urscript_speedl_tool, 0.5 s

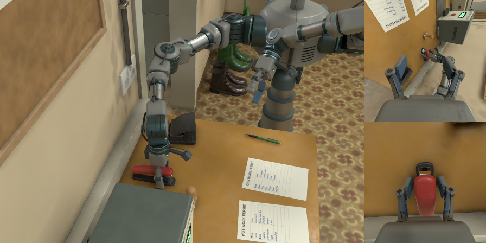R -67 1028 957, 5 100 -3, -24 -1 -97, 57. L 234 810 1119, -43 58 -69, -34 -81 -47, 82. Base. Camera 1045, 0 63 77, 100 0 0

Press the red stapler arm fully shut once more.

speedl(in_tool([0.000, -0.001, -0.028, 0.00, 0.00, 0.00]), a=5) # right
rq_move(86) # right
speedl(in_tool([0.000, 0.000, 0.000, 0.00, 0.00, 0.00]), a=5) # left
rq_move(38) # left
set_base([0.000, 0.000, 0.000])
